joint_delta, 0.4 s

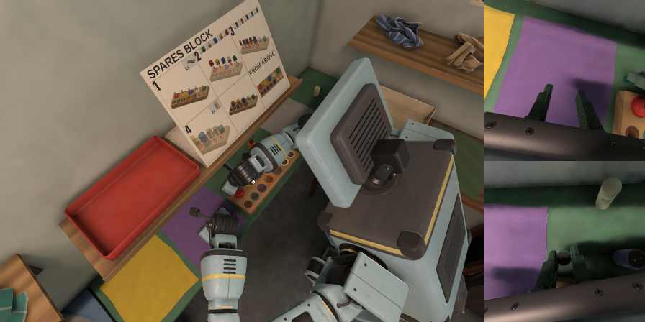R joints 122 -8 -86 70 -123 82 69, 608 136 36, 49 8 -87, 17 -99 0, 21. L joints 140 68 -100 122 73 -71 -126, 547 306 83, 50 -5 -86, -8 -100 1, 38. Torso joints 267. Base. Camera 235 456 969, 35 -41 -84, -82 -57 -6

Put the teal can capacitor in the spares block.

R504502500510496503507488
